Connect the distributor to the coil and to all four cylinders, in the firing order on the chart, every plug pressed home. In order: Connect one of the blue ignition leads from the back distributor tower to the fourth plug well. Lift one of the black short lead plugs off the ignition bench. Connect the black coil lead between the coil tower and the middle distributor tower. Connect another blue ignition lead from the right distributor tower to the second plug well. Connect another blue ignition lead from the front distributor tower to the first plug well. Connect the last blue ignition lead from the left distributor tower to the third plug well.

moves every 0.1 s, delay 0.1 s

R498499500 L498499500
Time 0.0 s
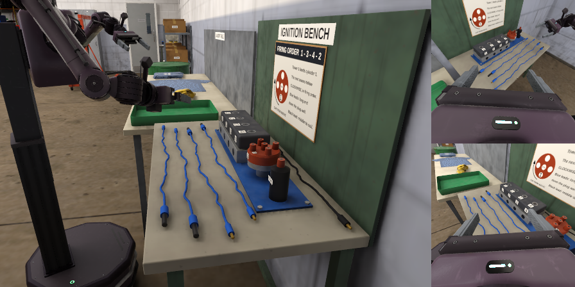C522 R467560482538534586593487465110e387480445 L410528613570545445438499421110e303534677

R498496500 L498497500
R499490500e501491500 L498491500e501492500
R499482501e501483500 L498482501e500483500
R498476500e500478500 L498476501e502478500
R498473500e498477501 L498474501e504478501
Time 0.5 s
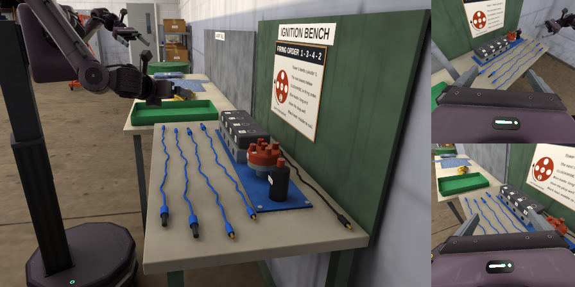C522 R467556482537534586593487465110e387476445 L410524612570545445438499421110e303530678

R499476501e500479500 L498477500e502479501
R499480501e501481500 L499480500e501480500
R498480500e501481500 L499480500e501481500
R498482500e502482500 L498483500e499482499
R498489500e504488499 L498490500e496486499
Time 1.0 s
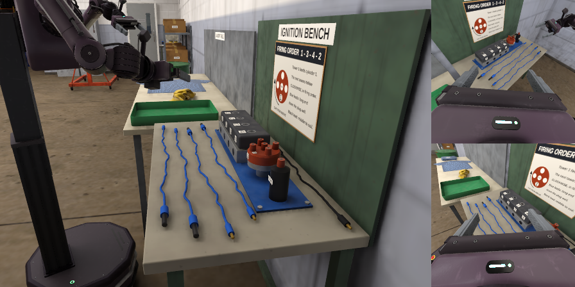C522 R467542482537534586593487465110e386464445 L411510612570545445438499421110e304519678

Le498495499
hold
L498499501
hold
hold
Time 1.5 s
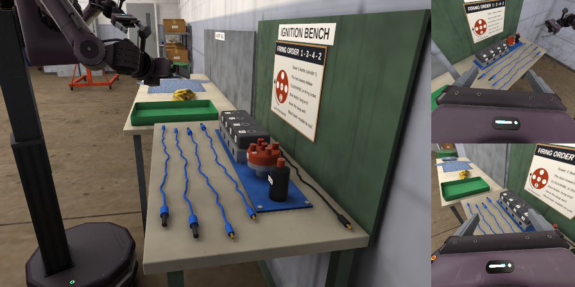C522 R467541482537534586593487465110e387461445 L411509613570545445438499421110e303515677

B501498499
B505492495
B510485491
B515477486
B519470482
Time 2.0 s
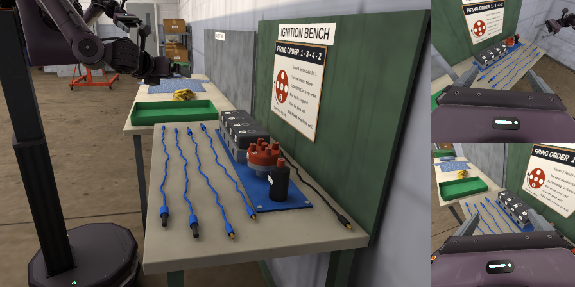C522 R469540478539534585592486463110e389461443 L415509610569545443437499422110e309515676

B523464478
B527458475
B530453472
R499500499 B532449469
B534446467
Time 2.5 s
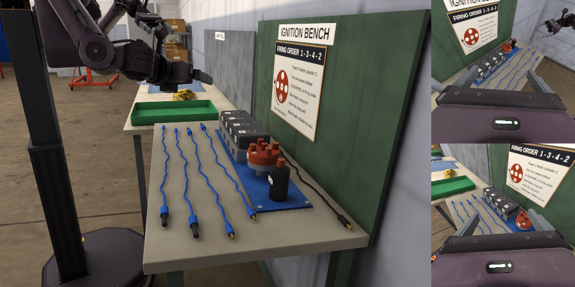C522 R485540456546534582589486456110e402461427 L442509592564545438431499428110e342515667

B535443466
B536442466
B536442465
B535442465
B534445467
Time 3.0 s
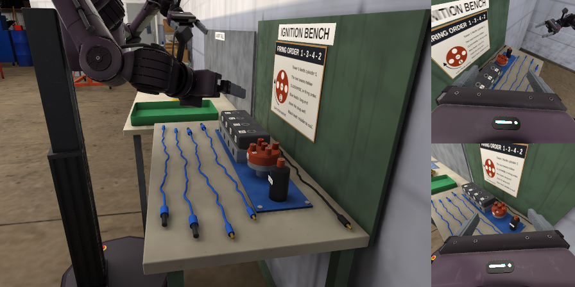C522 R506541416557534574581487443110e418461402 L484509556554545429421499439110e391515647

B533448469
B531452471
B527456474
B524462477
B520468481
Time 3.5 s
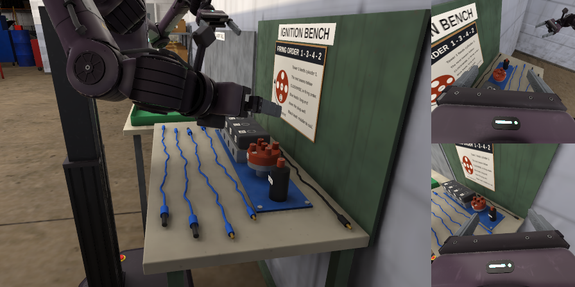C522 R519541382565534567574487435110e430461378 L512509524546546424415499448110e431515625

B516475485
B512482489
B507490493
hold
hold
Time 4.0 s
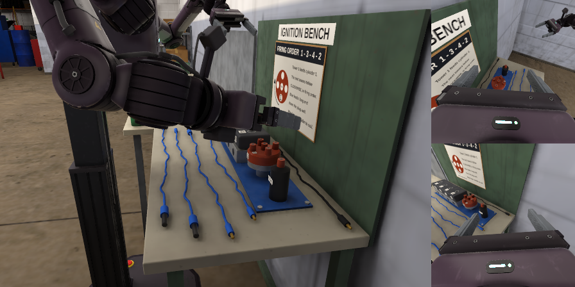C522 R522541369568534564571487431110e434461367 L522509511542546422412499452110e448515613

hold
hold
hold
L501500498
hold
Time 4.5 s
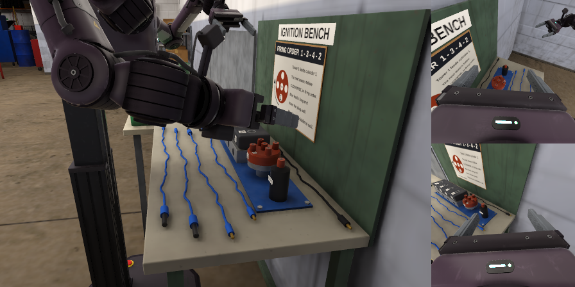C522 R522541369568534564571487431110e434461367 L522509511543545422412499452110e449515613

hold
hold
R498502502500500500493 L498502503501500500493
R500508502501500500486 L499506503502501501486
R502518503502500499500 L500514505503502503500
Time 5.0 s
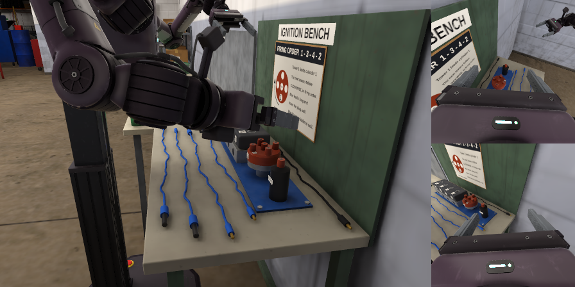C522 R522542370568534564571487431110e434461366 L521510512542546422412499452110e449515613

R504527505503500499478 L500522508505503505486
R506536508504499499500 L499529513507504505500
R508542511504499499489 L498534516509505505494
R511545515503499499500 L497536519510505505500
R514544518502499500493 L495536522510505504494
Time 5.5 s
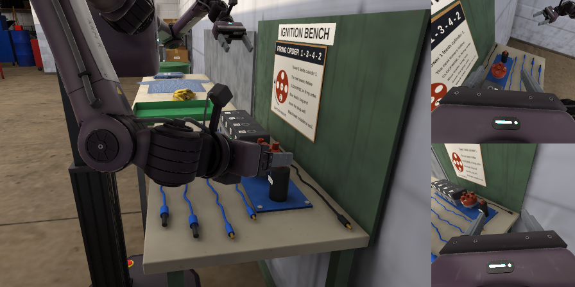C522 R525558373568529567572490431081e442476360 L522523517533558425410497457083e449515613

R518541521500498501500 L494535524511504502500
R521539523499498502492 L493534526511504501494
R525537524497498503500 L492532527511504500500
R528534525496498504491 L492531528512503499494
R530531525495498505500 L492530530512503499500
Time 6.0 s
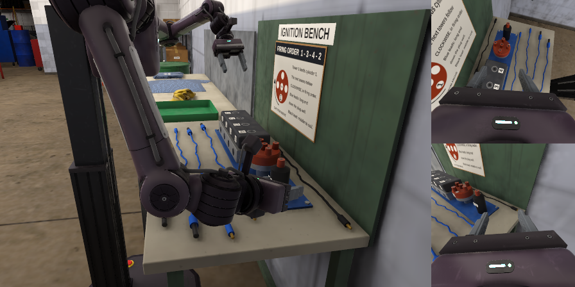C522 R539583385564531570575492435059e459493359 L519544531525574438406503466066e444513615

R532528526493497505493 L491528531512503499495
R532525527490497506500 L490527532512502499500
R531524526489497508493 L490526533512502499496
R527521526488497510500 L489524533512502499500
R523518525486496510494 L488522533512502499495
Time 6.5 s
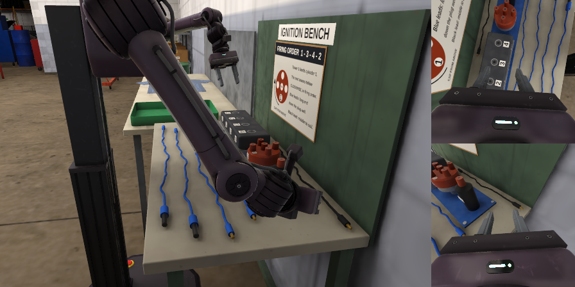C522 R557599400555549567580492441043e469501361 L515559548524586455405512472056e436508617

R516514522485495510500 L487520532512501499500
R509512520485496511495e522498508 L487519531511501499495
R503509517485496511500e521497508 L487518531511501500500
R499507514485495511500 L486517532511500501495
R493506511485494511500 L485516531510499501500
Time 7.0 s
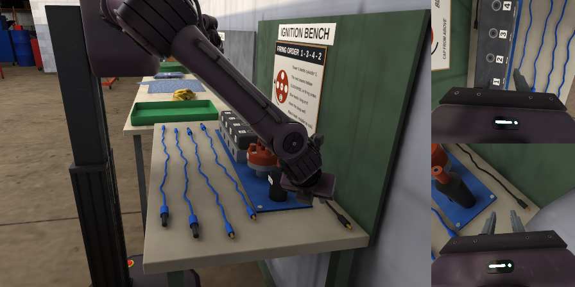C522 R564605410540573556586493449032e479501365 L509570564524593472404518477046e428501618

R490503509485494510497 L484515530509499501496
R486502507485494509500 L483515530509499501500
R484502506485494509500 L482515529509498501500
R483501503485494509500 L481515528509497502500
R482499502485494508500 L480516527508496503500
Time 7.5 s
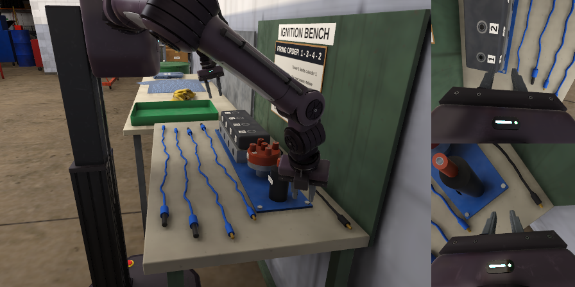C522 R557608415517593533592497462029e487499369 L500579582522597491404519478037e421493618

R481498501485493508500 L479517526508496503500
R479498500485493507500 L478518524508495504497
R479497498484493506500 L478519521507495505500
R479497498484492506500 L478521518507495506500
R480496499485491505500 L478523515507495507500
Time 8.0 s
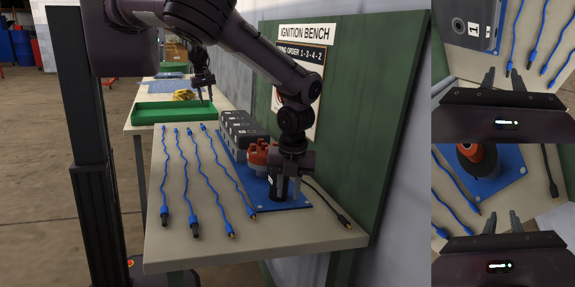C522 R547607414502600506597500475029e494497373 L489590595514599507405515473034e418489618

R480496499485491504500 L480524512507496507500
R480497499484491503500 L484523508508497508500
R480497500485490502500 L488521506509498508500
R481497503486489502500 L493517505510500508500
R482498504486489501500 L497513505510502507500
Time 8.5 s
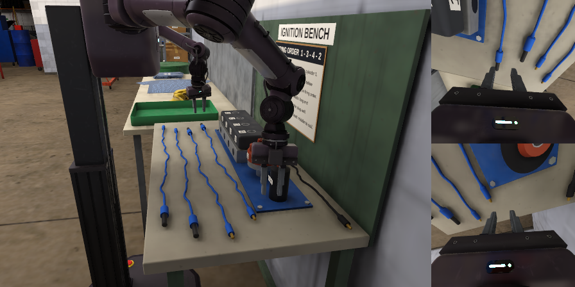C522 R536605415497597477600501493029e502497380 L481603601499597523405506469034e423500618

R484500506489490500500 L502508504509503506500
R487500507492491499500e515500518 L504504503508503504500e522517496
R488501507493491499500e515498520 L505502503507503503500e526504498
R487506508493491499500e517500525 L506505504507503503500e529500498
R486512510493491498500e517505528 L506510505508504504500e530503497
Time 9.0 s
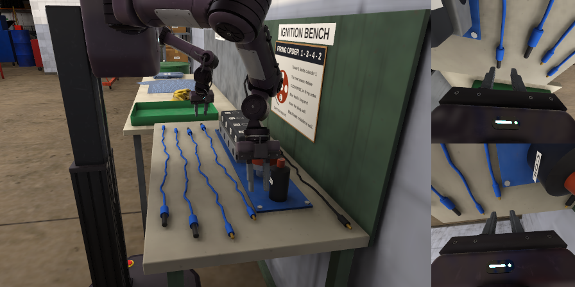C522 R530605418503592461599501510029e510497390 L482606603492593536403502474034e433511617

R490516508495493498500 L505514505506503503500e525505495
R494518505497496499500 L502516502504502502500e518505496
R496514502499498500500 L500513500e511504497
R497509500 L499508499
R498504499
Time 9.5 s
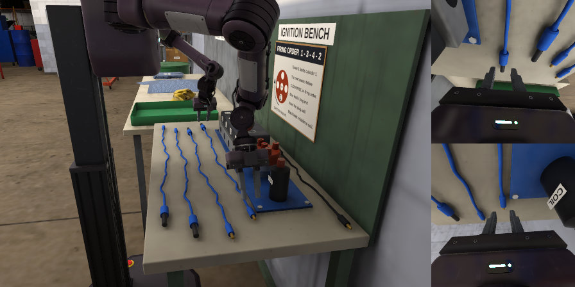C522 R525614422510588454598500521029e516502400 L485614606490589545402500479034e445513615

R499501499 L498501498
L499500499
hold
hold
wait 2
R498499499 L498498498
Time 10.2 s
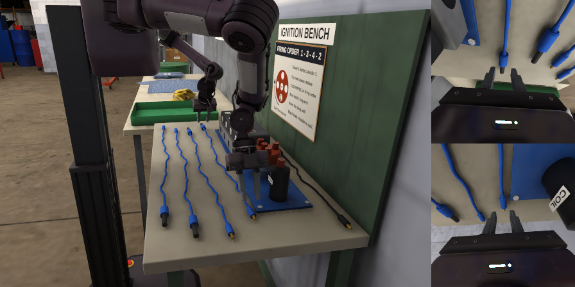C522 R525614422510588454598500521029e516502401 L485615605490589545402500479034e445513614

hold
hold
hold
R499501499501500498500 L500501499
R499502499503500495500 L500504499
R499504498504499493500 L500507499
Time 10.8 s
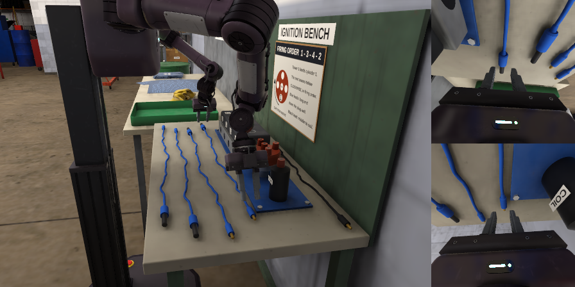C522 R525614422510588454598500521029e516502400 L484615605490589545402500479034e445513614

R499507498505499491500 L501509498501499499500
R499510499504499493500 L501511499
R500512500e496511496 L501512499
R502513500501500499500e494516496 L500512499
R502513500e495514496 L499511500
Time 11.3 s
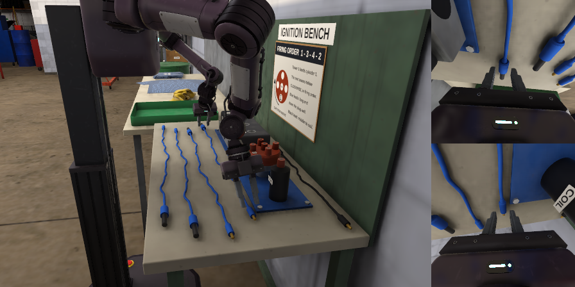C522 R525619421522589460597486522029e513505396 L485621605490588546403500478034e447516613

R500510500e496512499 L499508500
R499507499e496510499 L499505499
L499502499
hold
hold
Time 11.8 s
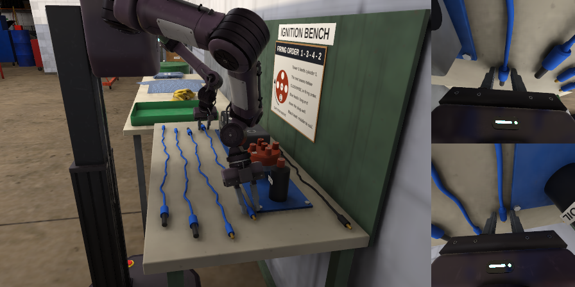C522 R526624422522589461597486522029e511510394 L485625605490588546403500478034e448518612

R500500499500500500471 L500499499500500500466
hold
L499499499
hold
hold
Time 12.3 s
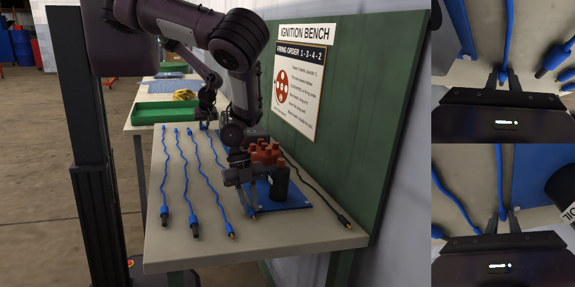C522 R526624421522589461597486522016e511510394 L485625605490588546403500478022e448518612

R499500500
hold
hold
R499498500501501500500 L499497500499500499500
R499495500503502499500 L500495499498499498500
R500489501506503497500 L500489498496496496500
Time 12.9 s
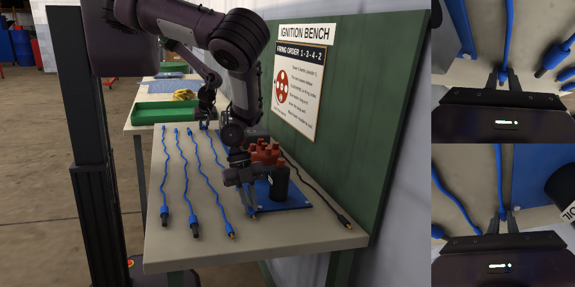C522 R526623422522590461597486521015e511510394 L485624605491589545403501478022e447518613

R499484501508505496500 L500484498494494493500
R498481501511507495500 L501480497492493491500
R498478501513509494500 L501477495491492489500
R498478501514509494500 L502477493490492488500
R497480501514509493500 L503479492490492489500
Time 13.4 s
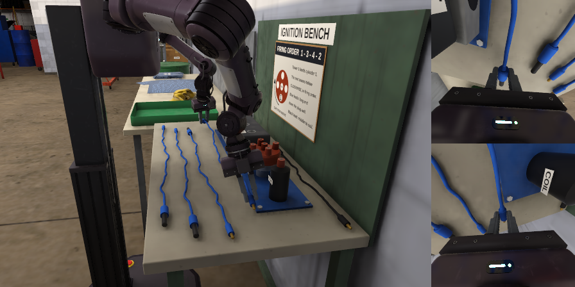C522 R526615422525593474597475507015e502503381 L486616603499594533406510466022e436508617

R497482502514510493500 L504480491490491489500
R497483502514510493500 L504480490490491488500
R497482501515509493500 L503481490489491488500
R495482501515509493500 L503481490489491488500
R495482501515509493500 L503480490490491488500
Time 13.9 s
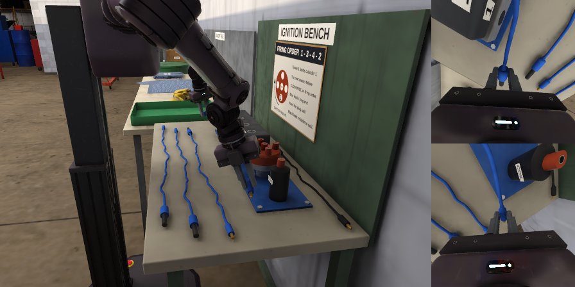C522 R524604423536593496591464478015e481498365 L489604598517598514419522446022e421496618

R496483501514509493500 L504480490490491488500
R496483501514509493500 L504480490489492488500
R496482501515510493500 L504480490489492488500
R497482501515510493500 L504480490490491488500
R497482501514509493500 L503481490490491488500e479487491
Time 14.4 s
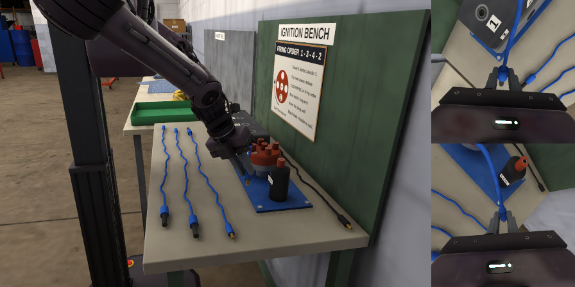C522 R523595424547587511581462455015e456494358 L491594593536593501433526430022e408485616

R498484502514509493500e475490501 L504483490490491488500
R499486502515509493500e485486501 L506484489489491488500
R501488503515509493500e493488501 L506487488489492488500
R502490503514510493500e499493501 L507489487490492488500
R503491503514510493500e505495500 L506490486490491488500
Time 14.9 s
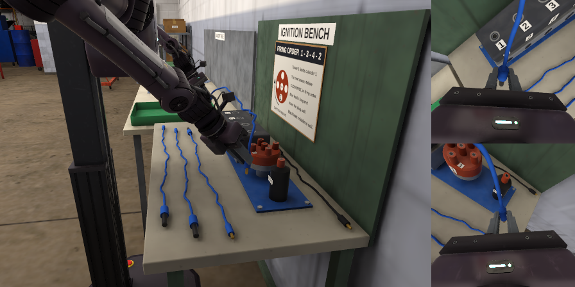C522 R522587425561575524566469432015e443489358 L494585587556582491452523415022e399479611

R502490504514509493500e510496500 L506490486490491488500
R502491504514509493500e515498499 L506490486490491488500
R502491503515510493500e519502500 L506490486490491488500
R503491503515510493500e521506500 L506490487489491488500
R503491503514510493500e522510500 L506490487490492488500
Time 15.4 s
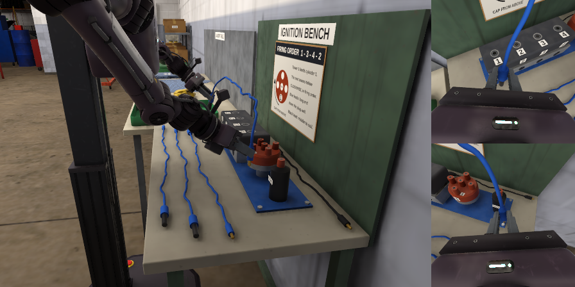C522 R524581428576557530546485413015e449487358 L498579579576563488474513404022e399480611

R504491506513509493500e523515500 L507492484491492489500
R504492511511507494500 L508493479492493491500
R505495519508506496500 L511494472494495493500
R507497527505504497500 L514496465496496495500
R508499534503502499500 L516499459
